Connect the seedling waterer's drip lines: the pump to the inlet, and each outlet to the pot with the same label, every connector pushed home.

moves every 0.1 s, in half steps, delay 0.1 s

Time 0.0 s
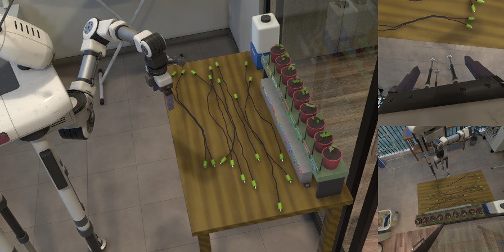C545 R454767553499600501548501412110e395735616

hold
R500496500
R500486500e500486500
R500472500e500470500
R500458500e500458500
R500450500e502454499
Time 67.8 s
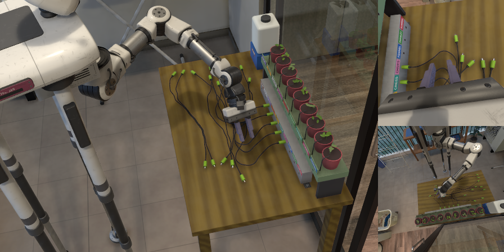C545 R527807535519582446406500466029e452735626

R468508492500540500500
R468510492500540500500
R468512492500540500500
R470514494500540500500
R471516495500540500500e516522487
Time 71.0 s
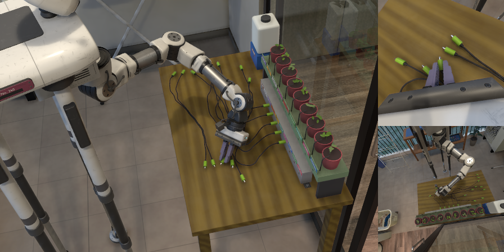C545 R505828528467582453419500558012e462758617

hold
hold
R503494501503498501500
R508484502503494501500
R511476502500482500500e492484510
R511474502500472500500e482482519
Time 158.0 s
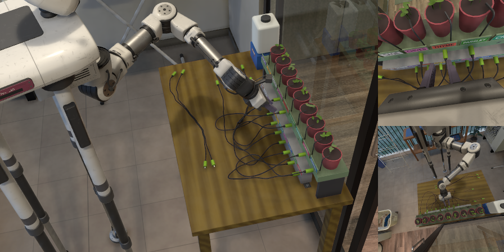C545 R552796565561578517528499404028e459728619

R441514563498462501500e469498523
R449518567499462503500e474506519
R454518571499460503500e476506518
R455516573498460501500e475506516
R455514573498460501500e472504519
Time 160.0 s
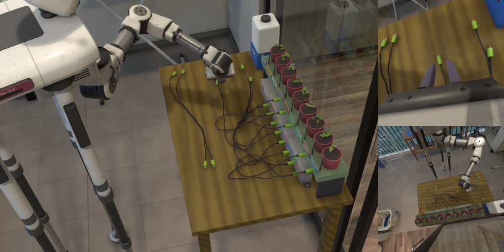C545 R505818636493582556599500512028e432738636

R494512509500492500500
hold
hold
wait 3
R503498501
hold
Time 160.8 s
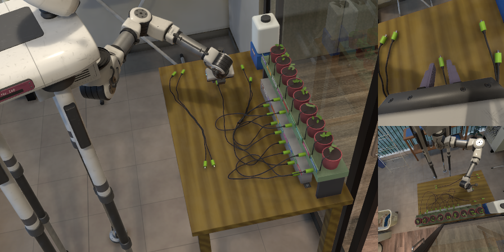C545 R504820637491582556599500517028e432741636

hold
hold
R499506503
R499512506
R497522509
R497526509501498502500
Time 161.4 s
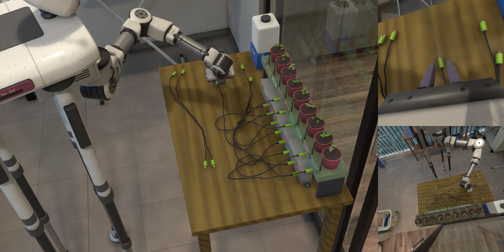C545 R504822638491582556599500517028e432741636

R497524507
R499518503500500500500
R498514501
R500510500
R500506500
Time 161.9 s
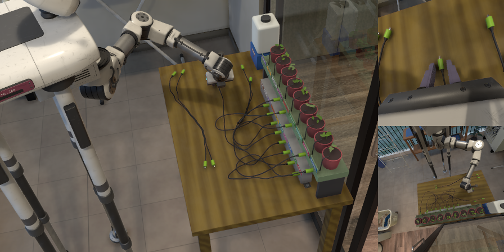C545 R503827639490582556598500518028e432745636

hold
R500502500500500500472
hold
hold
hold
hold
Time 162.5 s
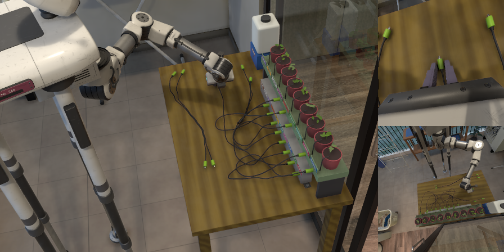C545 R503827639490582557598500518013e432745636

hold
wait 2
R498484497500502500500e498482501
R496464491500506500500e492470505
R496432486500514500500e480450506
R494410480500522500500e473440506
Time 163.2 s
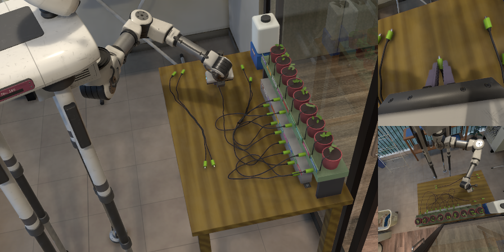C545 R503824638491582557599500516012e431742637

R492398474500526500500e463432505
R489398462500528500500e461432502
R484408443500528500500e472442497
R480424427500528500500e480448494
R479450411500528500500e494466494
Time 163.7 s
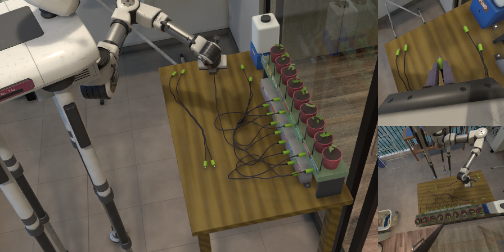C545 R500799629505582557600499492012e422726638

R480474396499530503500e512480492
R485492390499530503500e533488488
R493504387500530500500e549498487
R505508387499528498500e568506479
R513510386500528500500e580508476
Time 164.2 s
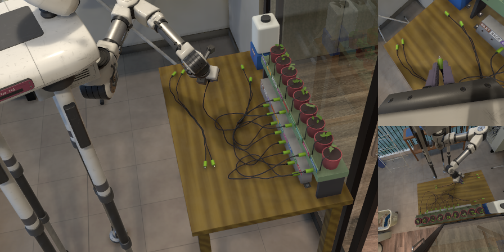C545 R496792602520582554594500465012e427720635

R518508385498528501500e588512466
R521506386498528501500e589514461
R521504386500530500500e590508451
R525504388500530500500e586506446
R536498395500534500500e575504446
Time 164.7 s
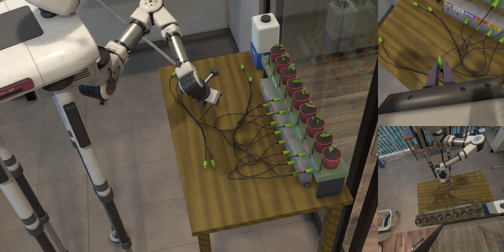C545 R501794571533582547582500442012e450722625

R552494404498538501500e561504448
R569492416497538499500e546500458
R586492427499536498500e542502458
R596492435500534500500e539504460
R600494437500532500500e537506459
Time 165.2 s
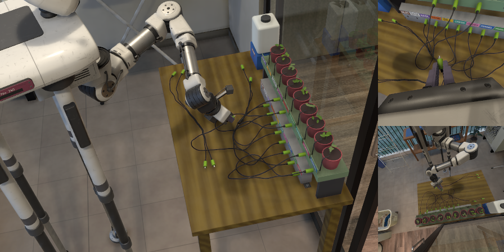C545 R516793547546582534559500419012e466723612

R599496440499530498500e536510457
R600500441499530498500e534516461
R603510449499530498500e531520463
R603520456500530500500e529524464
R596532471500528500500e523530473
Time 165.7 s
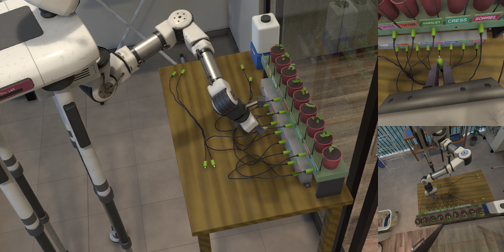C545 R543792531554582520534500406012e476726600

R584540486499524498500e517534482
R560540496499516498500
R535532503
R517518503
hold
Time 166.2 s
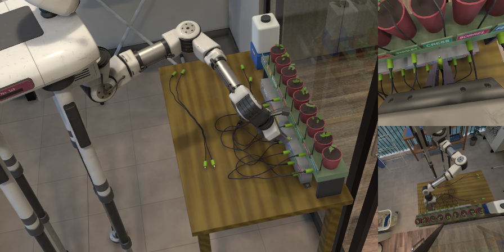C545 R561801527556582510517500402012e481734595

hold
hold
hold
hold
hold
R509500499500502500500
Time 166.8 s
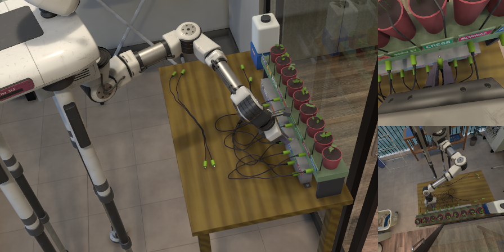C545 R562802527556582510517500402012e481734594

R518498495
R518498495
R513498498
R514500503
R514500503
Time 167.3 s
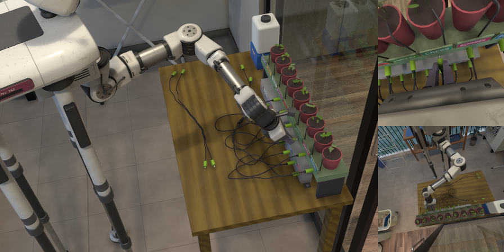C545 R566801526556582510517500401012e482735593

R514500503
R515500505
R516500506501498497500
R519500507501498494500e501494497
hold
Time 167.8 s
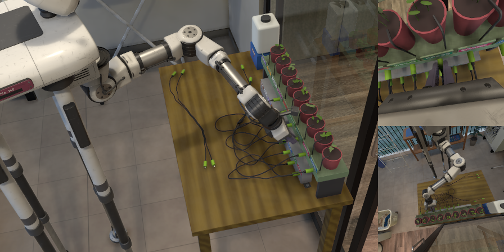C545 R568801527556582509517500401012e482736592

hold
R508500504501500497500
R502500503
R498500501500500500500
R496500501
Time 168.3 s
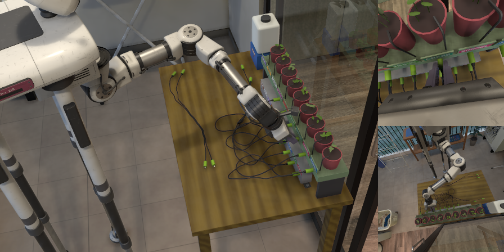C545 R568801527557582509517500401012e482735592

R494500502
hold
hold
R500498500500500500500
hold
hold
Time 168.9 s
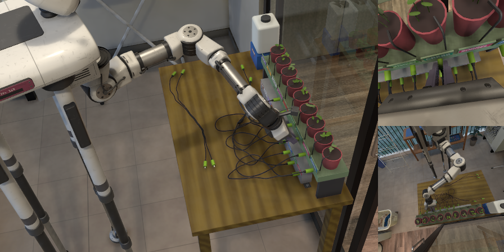C545 R568801527557582509516499401012e482735592

hold
R498498501500500500516
hold
hold
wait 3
R494496499
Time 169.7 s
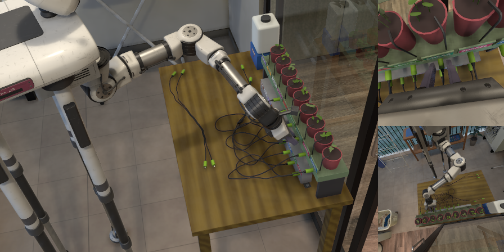C545 R568801527557582509516499401028e482735592

R484480498501500502500
R464468504501496502500
R438472522500490500500e477472534
R418486542500484500500e467472548
R415498563500482500500e457478559
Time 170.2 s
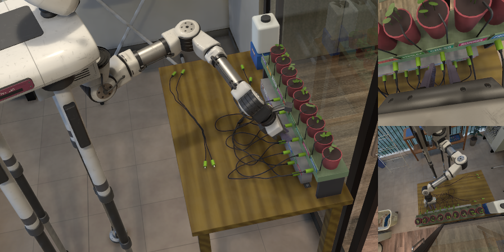C545 R561796528556582511519500402028e480731596

R421506581500480500500e450488566
R429510592500480500500e444492568
R432510597500480500500e439492567
R434510596501480502500e435492565
R435510598501478502500e433494558
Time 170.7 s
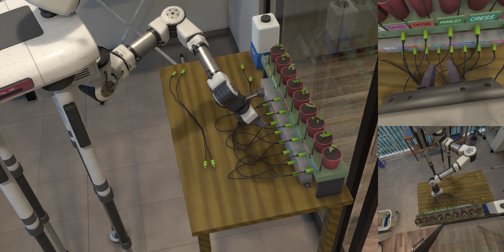C545 R540797549554582520536499407028e466727613

R435510598500478500500e426494558
R435510598500480500500e421494554
R436510595500480500500e419492548
R437508597500480500500e413492546
R437508597501480502500e409492543
